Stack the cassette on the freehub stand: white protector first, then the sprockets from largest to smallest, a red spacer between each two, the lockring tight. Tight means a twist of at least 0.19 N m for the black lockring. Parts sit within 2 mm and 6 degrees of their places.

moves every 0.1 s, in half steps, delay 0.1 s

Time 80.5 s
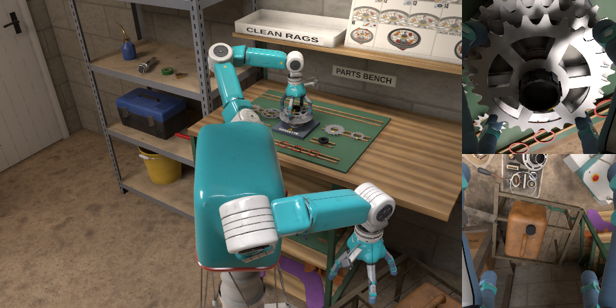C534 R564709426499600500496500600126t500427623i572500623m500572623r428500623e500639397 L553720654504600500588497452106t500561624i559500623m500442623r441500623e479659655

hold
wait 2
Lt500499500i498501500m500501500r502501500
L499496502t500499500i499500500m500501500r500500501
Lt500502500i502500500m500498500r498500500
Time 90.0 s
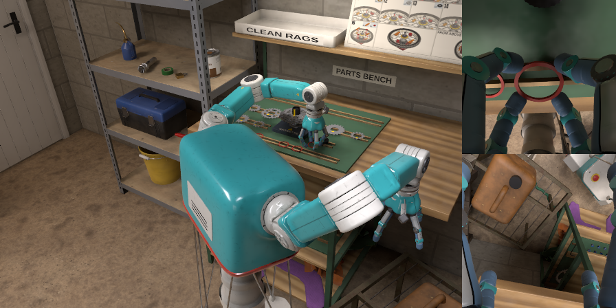C534 R596709462499600500456500590126t500427623i572500623m500572623r428500623e549640410 L563729607501600501600499507038t500526623i526500623m500474623r474500623e508691653

Re502496501 L482454578499534502500e447456519
L483452576500534500500
L483456576500534500500e455472511
L484454579500534500500e456466508
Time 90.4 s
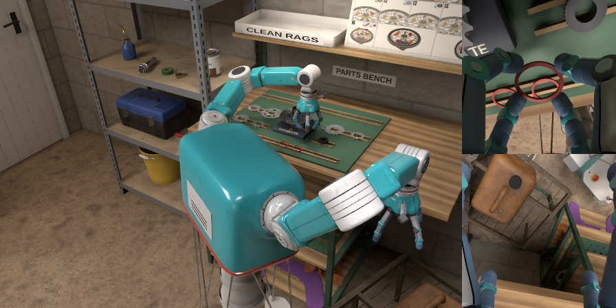C534 R596709462499600500456500590126t500427623i572500623m500572623r428500623e549639410 L560720624500600500598500482038t500526623i526500623m500475623r474500623e497683657

L482460578500534500500e462474506
L483472576500534500500
L485484577500534500500
L485492573502532501500
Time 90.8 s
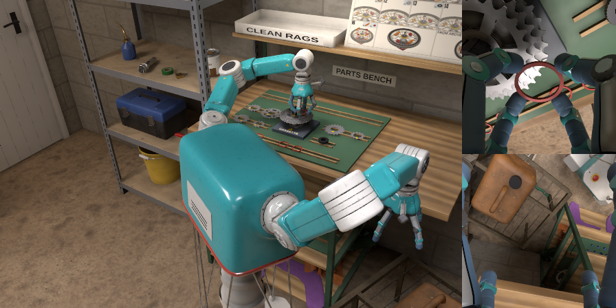C534 R596709462499600500456500590126t500427623i572500623m500572623r428500623e549639410 L556712641500600500591500458038t500526623i526500623m500475623r474500623e489678659

L487502556502524501500
L491510533500514500500
L497508516500508500500
hold
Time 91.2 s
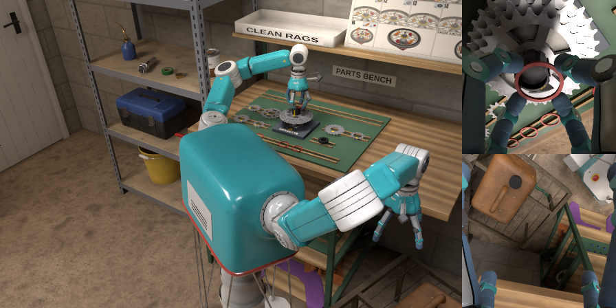C534 R596709462499600500456500590126t500427623i572500623m500572623r428500623e549639410 L554713653499600500582500442038t500526623i526500623m500475623r474500623e485679660

hold
hold
L498496499
hold
L496500500
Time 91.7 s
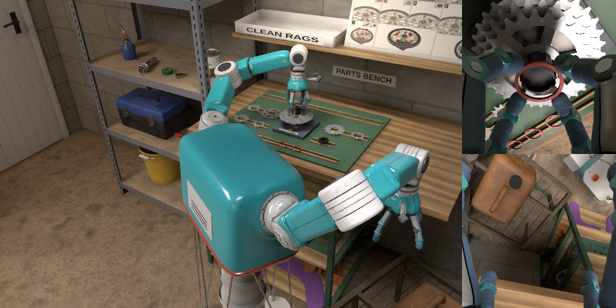C534 R596709462499600500456500590126t500427623i572500623m500572623r428500623e549639410 L554713654499600500581501441038t500526623i526500623m500475623r474500623e485679660

L491508500
L491512500
L496512500
L498516499
